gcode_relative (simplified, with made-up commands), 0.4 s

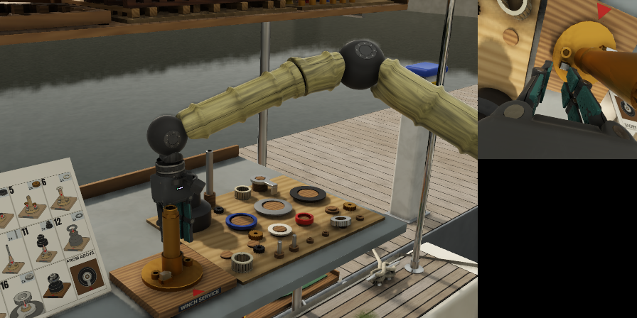R 831 109 89, -9 3 -100, 37 93 -1, 28. Camera 210 1055 684, 42 -84 -34, -89 -45 1

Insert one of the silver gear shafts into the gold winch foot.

G91 G1 X-57.2 Y-74.7 Z3.0 A-1.8 B-4.9 C8.4 S26.3
